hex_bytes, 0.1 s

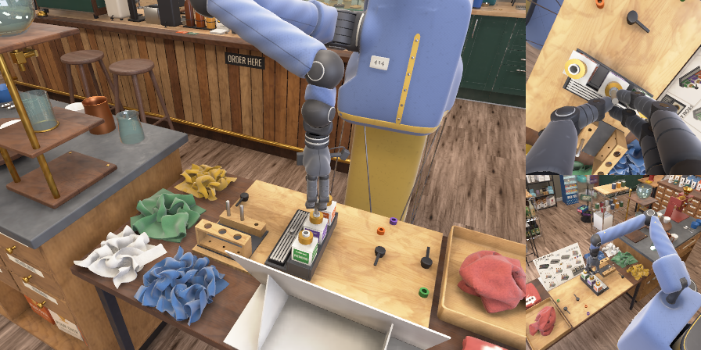R 134 622 789, 3 100 -4, 5 -4 -100, 0, tips 0 -11 176, 15 14 178, -15 3 176. Base. Camera 803, -1 56 83, 100 1 0

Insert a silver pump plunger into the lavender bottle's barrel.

800800800800800800FFF800800800800800800800800800800800800
